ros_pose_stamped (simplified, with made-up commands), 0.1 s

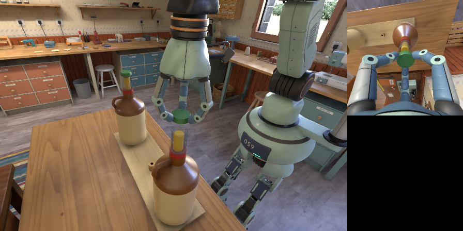R 531 33 375, 0 -1 -100, 63 78 -1, 34, tips 0 -23 144, 22 13 145, -23 13 146. Base. Camera 716 274 569, -47 -69 -55, -84 54 4
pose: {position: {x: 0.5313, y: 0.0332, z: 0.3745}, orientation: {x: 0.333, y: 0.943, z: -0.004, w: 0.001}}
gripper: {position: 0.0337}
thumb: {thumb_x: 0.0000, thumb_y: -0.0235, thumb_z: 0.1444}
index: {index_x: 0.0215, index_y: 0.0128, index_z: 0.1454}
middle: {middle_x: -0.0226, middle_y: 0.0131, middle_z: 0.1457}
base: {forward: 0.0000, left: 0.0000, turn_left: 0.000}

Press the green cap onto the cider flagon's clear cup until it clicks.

pose: {position: {x: 0.5313, y: 0.0323, z: 0.3743}, orientation: {x: 0.333, y: 0.943, z: -0.003, w: 0.001}}
gripper: {position: 0.0188}
thumb: {thumb_x: 0.0000, thumb_y: 0.0121, thumb_z: 0.1208}
index: {index_x: -0.0234, index_y: -0.0132, index_z: 0.1034}
middle: {middle_x: 0.0234, middle_y: -0.0130, middle_z: 0.1027}
